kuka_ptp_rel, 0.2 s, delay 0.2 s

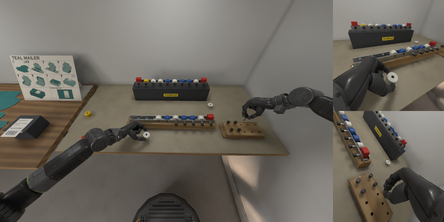R joints 88 77 -97 89 106 -45 -26, 493 -424 116, 0 2 -100, 86 51 1, 6, tips 15 35 124, 23 57 125, 6 56 125, -10 40 59, -21 40 53. L joints 17 49 -36 117 53 -37 46, 421 112 50, -2 -67 -74, -99 13 -10, 17, tips 15 -23 124, 15 -67 125, 7 -43 67, -10 -40 60, -21 -39 54. Torso joints 295. Base. Head 0 45. Camera 91 -1 586, 68 0 -73, 0 -100 0

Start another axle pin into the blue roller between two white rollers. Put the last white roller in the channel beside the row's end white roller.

R: PTP_REL {A1 -0.22, A2 1.12, A3 0.20, A4 11.31, A5 -15.03, A6 2.97, A7 7.81}
R: GRIP(0.0)
R: SET_little({little_x -0.5, little_y 1.0, little_z -0.8})
L: PTP_REL {A1 7.16, A2 -0.23, A3 -3.80, A4 -1.07, A5 3.51, A6 -2.54, A7 -12.28}
L: GRIP(2.2)
L: SET_middle({middle_x 0.0, middle_y -0.5, middle_z -1.0})
L: SET_little({little_x -0.4, little_y -1.0, little_z -0.6})
